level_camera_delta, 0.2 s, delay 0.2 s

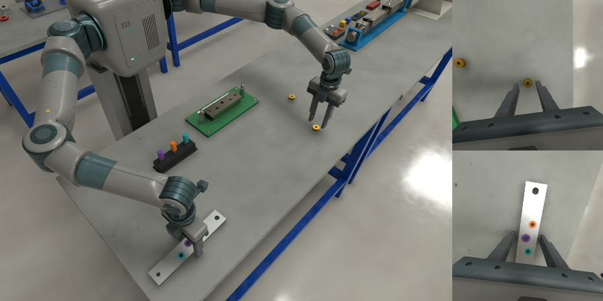R -110 830 368, 0 100 0, 74 0 -67, 67. L 349 796 846, 0 100 0, 71 0 -71, 46. Base. Camera 843, 0 75 66, 100 0 0

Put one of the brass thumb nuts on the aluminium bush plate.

R500493500500501500469 L500500500 B500500500
